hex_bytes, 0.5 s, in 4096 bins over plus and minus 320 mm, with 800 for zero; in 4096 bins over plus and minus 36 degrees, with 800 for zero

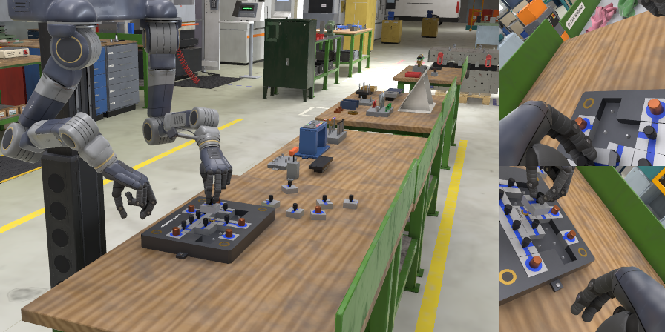R -271 507 1361, 0 100 0, 99 0 15, 29, tips 15 25 124, 24 69 126, 6 69 125, -10 40 66, -21 39 59. L -97 532 1554, -1 99 -11, -38 10 92, 5, tips 15 -36 124, 24 -54 125, 7 -58 126, -10 -43 56, -22 -42 51. Base. Camera 640, 1 27 96, 100 -2 0

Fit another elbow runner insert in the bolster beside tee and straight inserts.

7FB7FF802800800800B118008008008008008008008008008008008008008008009116E18B583283C916FFF800800800800800800800800800800800800800800800800800800
